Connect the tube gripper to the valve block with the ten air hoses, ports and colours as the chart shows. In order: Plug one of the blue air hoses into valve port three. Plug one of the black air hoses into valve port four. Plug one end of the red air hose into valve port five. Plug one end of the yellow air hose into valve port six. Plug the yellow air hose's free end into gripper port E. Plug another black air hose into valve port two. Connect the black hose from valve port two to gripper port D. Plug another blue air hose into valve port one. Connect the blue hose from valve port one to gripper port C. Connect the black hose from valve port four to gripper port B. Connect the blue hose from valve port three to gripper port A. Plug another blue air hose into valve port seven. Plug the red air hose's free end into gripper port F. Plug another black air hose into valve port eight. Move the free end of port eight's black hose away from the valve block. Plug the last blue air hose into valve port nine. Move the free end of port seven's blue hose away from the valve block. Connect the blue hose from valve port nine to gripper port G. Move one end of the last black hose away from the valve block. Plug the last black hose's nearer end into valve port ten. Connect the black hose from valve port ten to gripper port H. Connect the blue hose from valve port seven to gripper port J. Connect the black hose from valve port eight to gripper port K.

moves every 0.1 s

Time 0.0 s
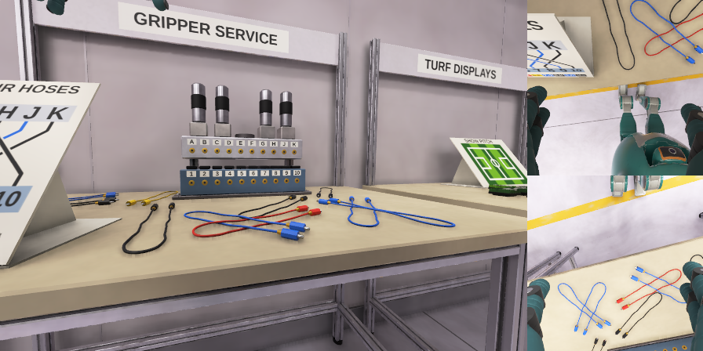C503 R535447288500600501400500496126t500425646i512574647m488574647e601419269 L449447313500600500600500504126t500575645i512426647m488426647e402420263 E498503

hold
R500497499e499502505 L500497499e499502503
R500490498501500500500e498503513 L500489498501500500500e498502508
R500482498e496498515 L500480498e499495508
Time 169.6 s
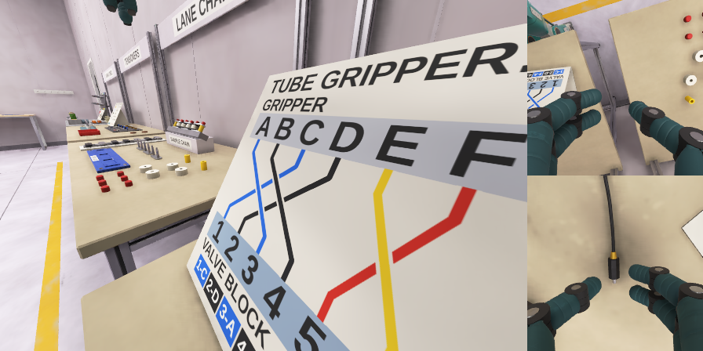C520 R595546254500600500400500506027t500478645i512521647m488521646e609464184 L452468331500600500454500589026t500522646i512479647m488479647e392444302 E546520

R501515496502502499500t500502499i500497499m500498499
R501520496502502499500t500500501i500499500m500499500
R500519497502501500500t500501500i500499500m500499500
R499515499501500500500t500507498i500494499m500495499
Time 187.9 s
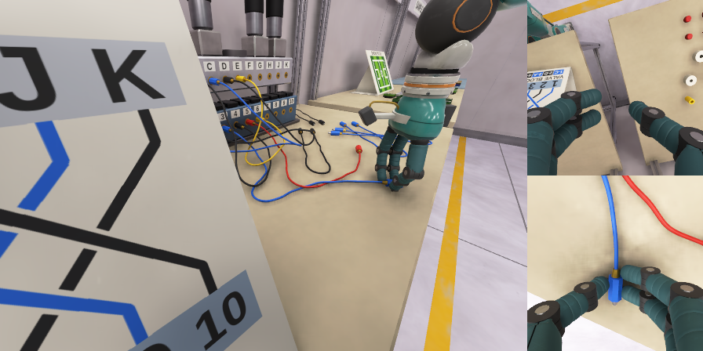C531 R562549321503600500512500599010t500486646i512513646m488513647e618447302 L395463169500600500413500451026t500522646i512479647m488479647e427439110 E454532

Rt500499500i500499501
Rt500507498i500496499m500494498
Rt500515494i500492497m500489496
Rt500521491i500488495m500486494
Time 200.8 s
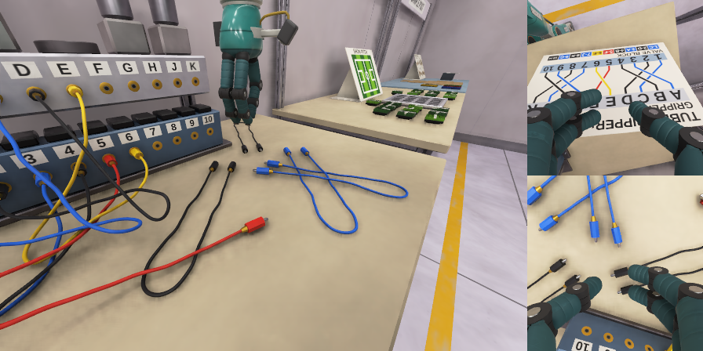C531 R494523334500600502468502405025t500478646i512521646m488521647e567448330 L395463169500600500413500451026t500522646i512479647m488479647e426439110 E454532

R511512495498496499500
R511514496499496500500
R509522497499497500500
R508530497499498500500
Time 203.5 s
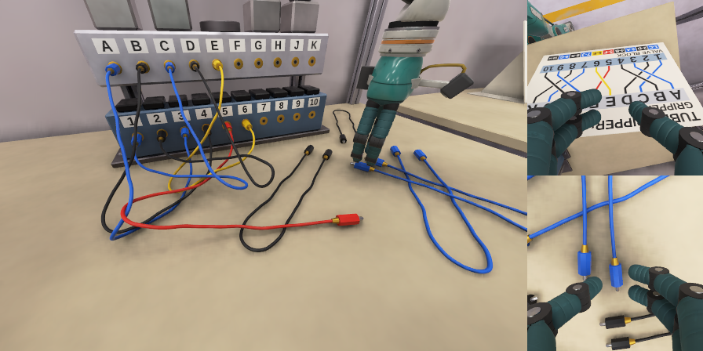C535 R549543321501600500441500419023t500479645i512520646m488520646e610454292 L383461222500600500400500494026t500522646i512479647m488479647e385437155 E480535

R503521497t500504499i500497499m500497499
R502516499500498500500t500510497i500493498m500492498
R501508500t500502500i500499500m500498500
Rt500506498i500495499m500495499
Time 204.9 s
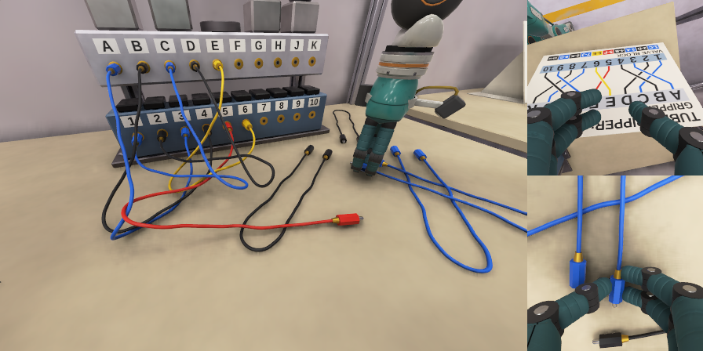C535 R549548321500600500444500417007t500489643i512513644m488513645e610456293 L383461222500600500400500494026t500522646i512479647m488479647e385437155 E480535

R500485501500501500500
R492471503500504500500t500511496i500491498m500491497
R483462505499507500500t500508497i500493498m500493497
R468462508499512501500
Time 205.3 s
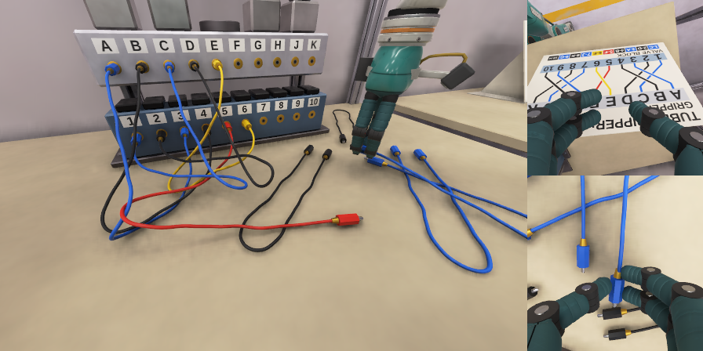C535 R545537322500600499440499420008t500488643i512513645m488513645e609452292 L383461222500600500400500494026t500522646i512479647m488479647e385437155 E480535

R455467512499517502500m500492498e468490517
R447475514498520502500e459492520
R445483515498520502500e455497520
R447496516499518502500e454504519
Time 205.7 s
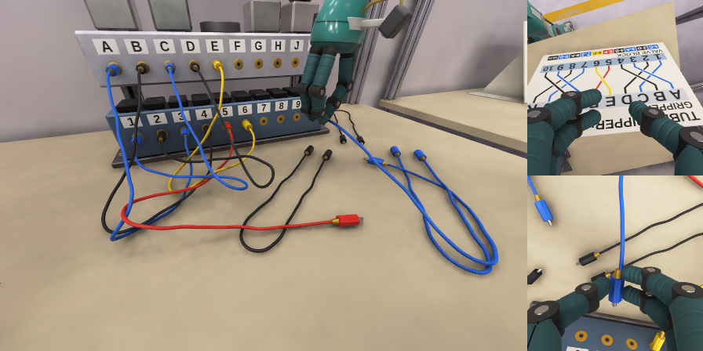C535 R523525327496600497420496441008t500488643i512513645m488513646e593449300 L383461222500600500400500494026t500522646i512479647m488479647e385437155 E480535

R452509519499516502500t500509497i500492498m500492497e455511516
R464519522500511502500t500510496i500491497m500491496e462516512
R477524523501506501500t500512495i500490497m500489496e471518508
R489524519t500515493i500488495m500487495e481517506
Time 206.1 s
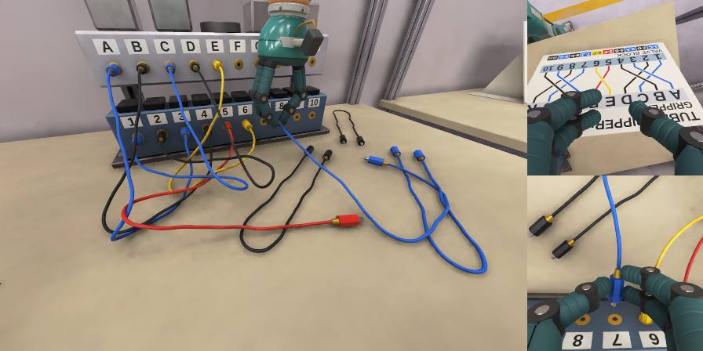C535 R507532336494600497411494456007t500488644i512513646m488513646e576456306 L383461222500600500400500494026t500522646i512479647m488479647e385437155 E480535

R495516514i500487495e489511503
R499508508t500513495i500489496m500489496
Rt500510496i500492497m500491497
R500501500
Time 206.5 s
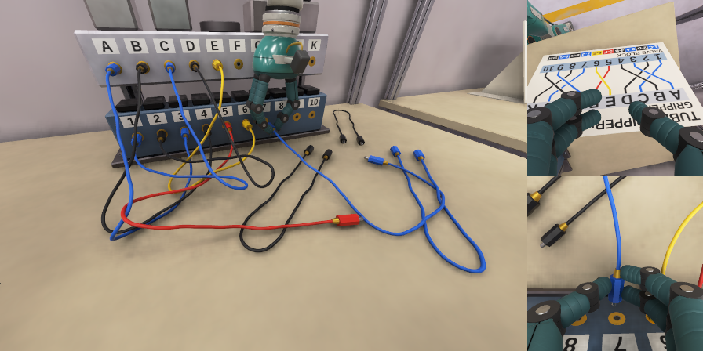C535 R505536340494600498411493456007t500488644i512513646m488513646e572459306 L383461222500600500400500494026t500522646i512479647m488479647e385437155 E480535

Ri500491497
hold
hold
hold
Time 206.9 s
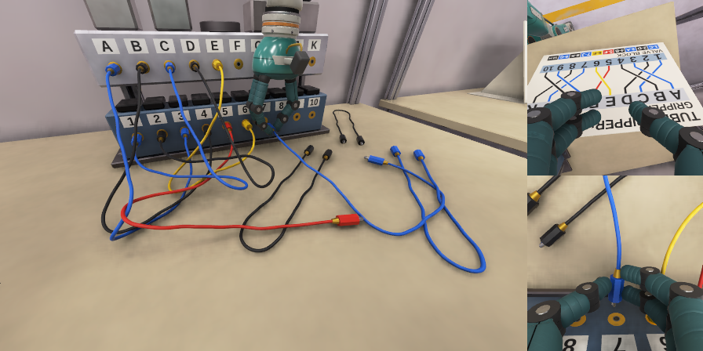C535 R505536340494600498411494456007t500488644i512513646m488513646e572459306 L383461222500600500400500494026t500522646i512479647m488479647e385437155 E480535

R499499502500499500500
R498498505499498500500
R497498506499497500500
R496499506
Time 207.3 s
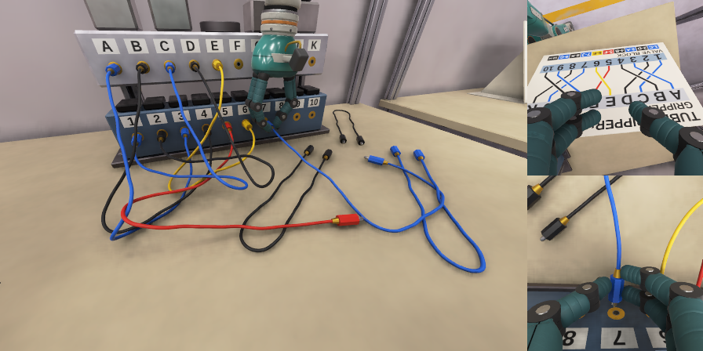C535 R505536342494600497412493453007t500488644i512513646m488513646e571459307 L383461222500600500400500494026t500522646i512479647m488479647e385437155 E480535

R496499505500499501500
R498500505
R499500505
R498499506
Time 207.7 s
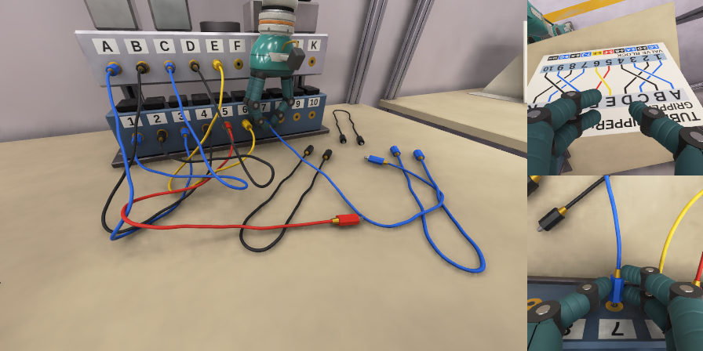C535 R503535344493600496412492452007t500488644i512513646m488513646e569460307 L383461222500600500400500494026t500522646i512479647m488479647e385437155 E480535

R498499507t500513495i500489496m500489496
R498500508t500514494i500488495m500487495
R498499510501500500500t500516492i500486494m500486494
R497499511m500485494
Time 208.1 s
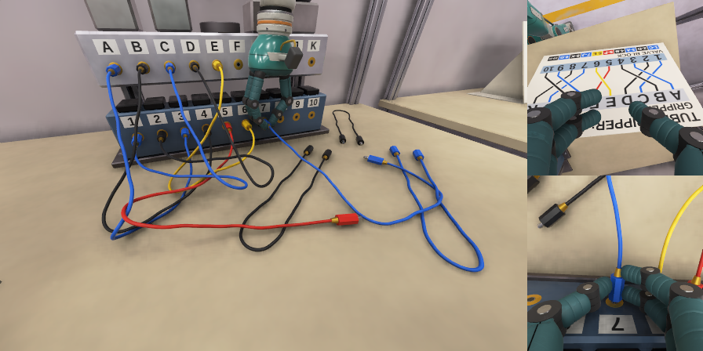C535 R503535345494600495413492452007t500489644i512513646m488513646e567461307 L383461222500600500400500494026t500522646i512479647m488479647e385437155 E480535

R497499512
R497499514
R497498511
hold
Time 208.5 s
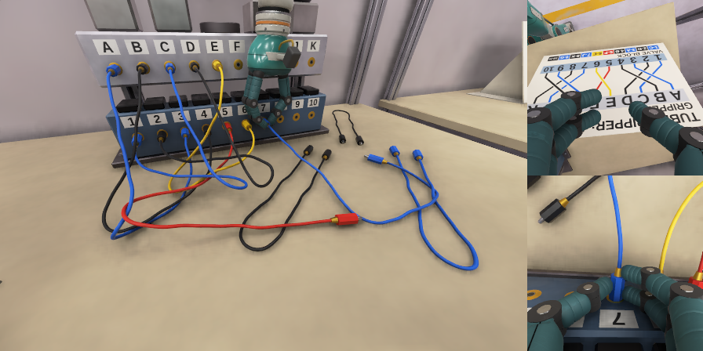C535 R503535346494600495413493452007t500489644i512514646m488513646e565462307 L383461222500600500400500494026t500522646i512479647m488479647e384437155 E480535

R497497511
hold
hold
hold
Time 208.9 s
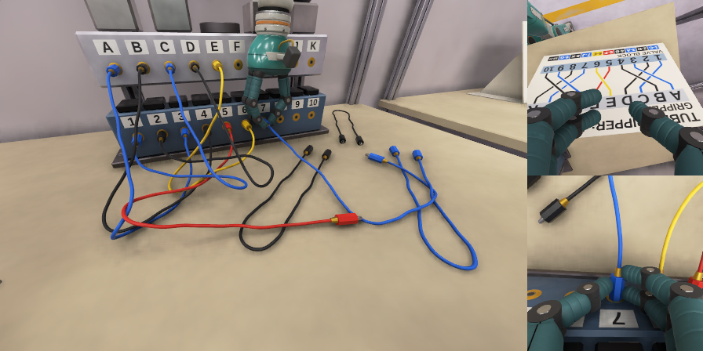C535 R503535346494600495413493452007t500489644i512514646m488513646e565462307 L383461222500600500400500494026t500522646i512479647m488479647e384437155 E480535

hold
hold
hold
hold
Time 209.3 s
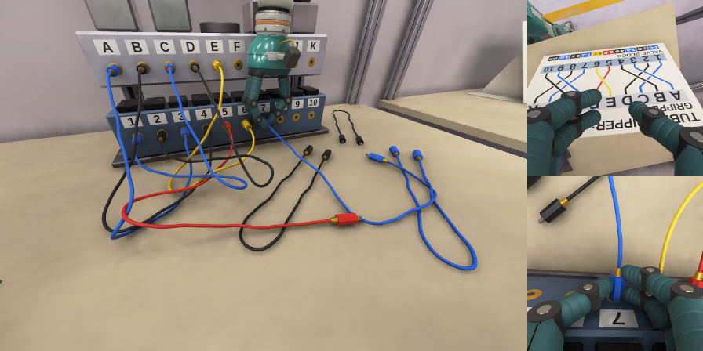C535 R503535346494600495413493452007t500489644i512514646m488513646e565462307 L383461222500600500400500494026t500522646i512479647m488479647e384437155 E480535

hold
hold
hold
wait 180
R498498507
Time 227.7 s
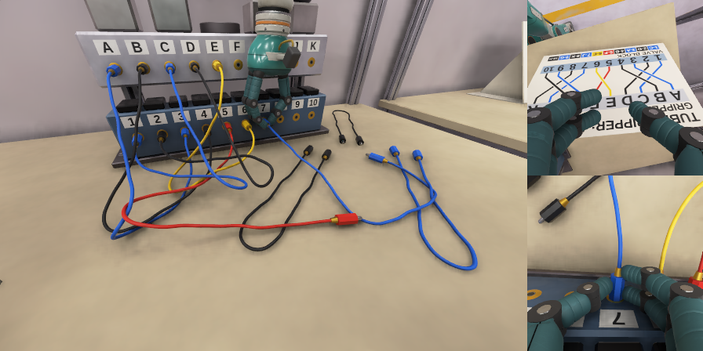C535 R503535346494600495413493452007t500489644i512514646m488513646e565462308 L383461222500600500400500494026t500522646i512479647m488479647e384437155 E480535

R499499503
R500500500
R501500497
R501500497t500510495i500490496m500490496
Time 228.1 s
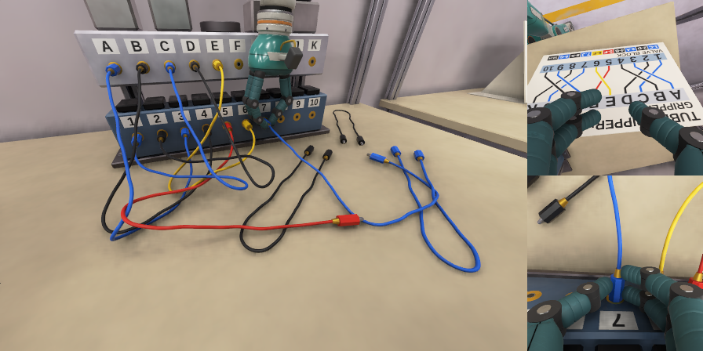C535 R503535345493600497412493452007t500489644i512513646m488513646e568461307 L383461222500600500400500494026t500522646i512479647m488479647e385437155 E480535

Rt500500499i500499499m500499499
Rt500492501i500505500m500505500
Rt500492501i500506500m500506500
Rt500492502
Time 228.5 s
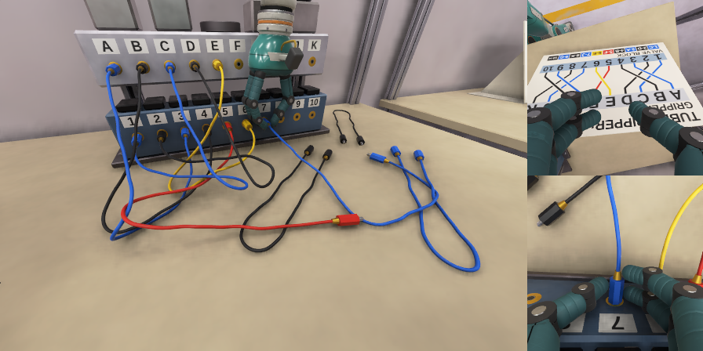C535 R503535345493600497412493452016t500483645i512516646m488516646e568461307 L383461222500600500400500494026t500522646i512479647m488479647e385437155 E480535

Rt500497501
hold
R500498499
R502493494m500499500
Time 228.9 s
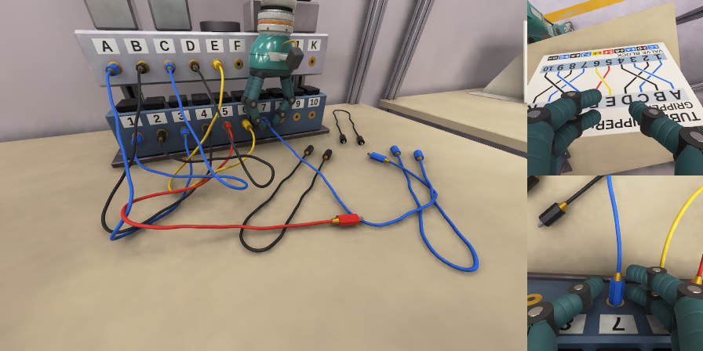C535 R503535345494600497412493452022t500480646i512519646m488519646e569461307 L383461222500600500400500494026t500522646i512479647m488479647e385437155 E480535

R504487488
R508478480500504500500e517480496
R511471473500510500500m500501500e523474494
R512466472500520499500m500501500e524472492
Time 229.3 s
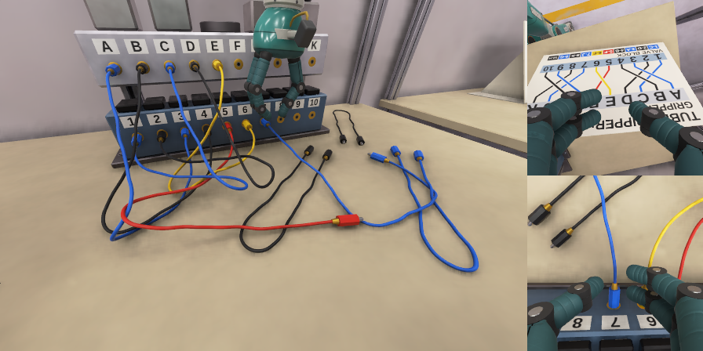C535 R506526336493600498409493458022t500480646i512519646m488518646e576453305 L383461222500600500400500494026t500522646i512479647m488479647e385437155 E480535

R512466472499530498500t500499500e522474491
R512469473499535499500e520476489
R514478473499537499500i500501500m500501500e519480489
R515489471499539498500e517484490
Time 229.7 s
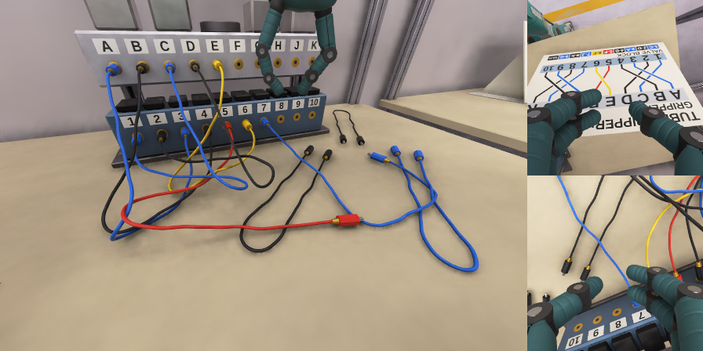C535 R512513324494600501400494507023t500479646i512519646m488519646e586442300 L383461222500600500400500494026t500522646i512479647m488479647e385437155 E480535

R516499469499539498500t500499500m500501500e516490492
R516504468499538498500e516493492
R517510465498538498500i500501500m500501500e515495492
R518514464499538499500e515496492
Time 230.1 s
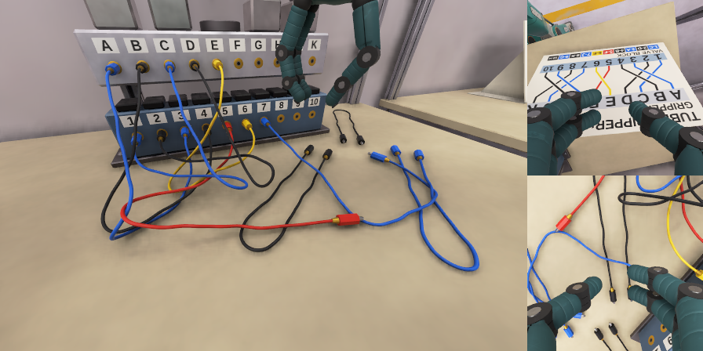C535 R520515310498600502421497561025t500478646i512520646m488520647e593438297 L383461222500600500400500494026t500522646i512479647m488479647e385437155 E480535

R519518463499538499500t500499500i500501500m500501500e514499493
R518520464498538499500e512501495
R517520466498536499500
R514528472498529499500
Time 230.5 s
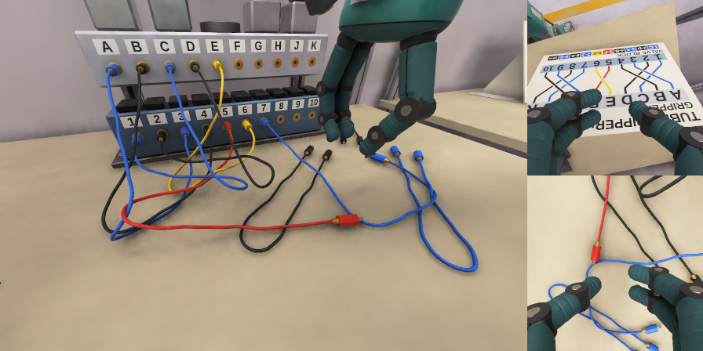C535 R528524294500600501466499594026t500478646i512521646m488521647e598439294 L383461222500600500400500494026t500522646i512479647m488479647e385437155 E480535

R510532480499520500500
R505529489500511500500
R502521497
R500511500
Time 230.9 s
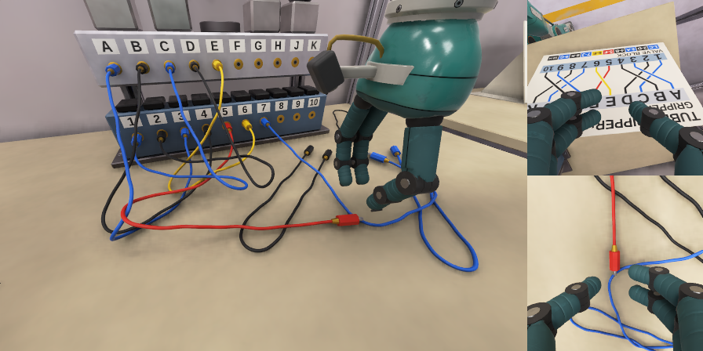C535 R531536289500600500485500599026t500477646i512521646m488521647e598445297 L383461222500600500400500494026t500522646i512479647m488479647e385437155 E480535

hold
hold
R497506500500501499500
R494512499500502498500t500501500
